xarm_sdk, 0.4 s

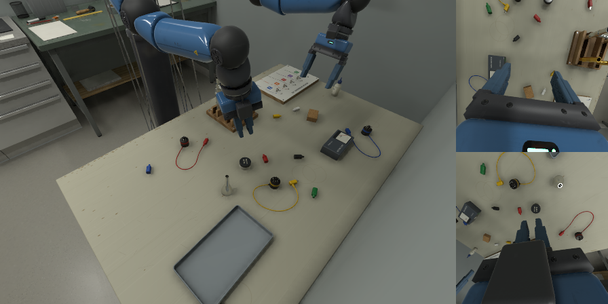R 694 -107 1070, 8 18 -98, -38 -90 -20, 16. L 683 209 1101, 2 -34 -94, -100 -7 0, 81. Base. Camera 1010 -427 1470, -52 43 -74, 63 77 1
right.set_servo_cartesian([693.7, -107.3, 1070.0, -168.5, 0.0, -23.0])
right.set_gripper_position(144)
left.set_servo_cartesian([683.0, 209.0, 1101.0, 179.9, -20.2, -86.1])
left.set_gripper_position(733)
base.move(0.0, 0.0, 0.0)

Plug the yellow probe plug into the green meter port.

right.set_servo_cartesian([693.9, -107.3, 1069.8, -168.6, 0.0, -23.0])
left.set_servo_cartesian([683.3, 209.2, 1100.8, 179.8, -20.2, -86.1])
base.move(53.3, 12.9, 1.2)
